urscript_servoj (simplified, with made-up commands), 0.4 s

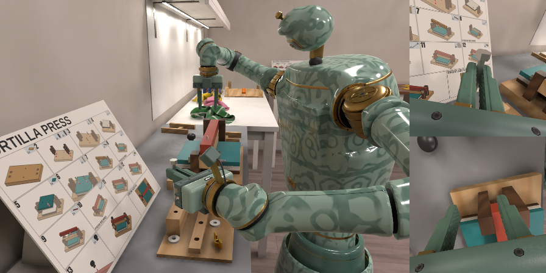R joints 142 65 -106 127 -107 119 -53, 393 -279 182, 1 0 -100, -96 29 -1, 50. L joints 68 76 -69 105 0 36 -121, 565 254 144, 54 -84 1, -84 -54 2, 6. Torso joints 227. Base. Camera 598 830 397, -16 -94 -29, -99 17 -1
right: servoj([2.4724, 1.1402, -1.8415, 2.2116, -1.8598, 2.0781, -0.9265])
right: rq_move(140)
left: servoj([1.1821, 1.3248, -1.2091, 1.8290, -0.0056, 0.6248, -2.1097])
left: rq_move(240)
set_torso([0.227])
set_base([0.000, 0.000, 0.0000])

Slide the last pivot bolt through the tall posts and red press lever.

left: servoj([1.2147, 1.3305, -1.2131, 1.8353, -0.0372, 0.6269, -2.0571])
left: rq_move(255)
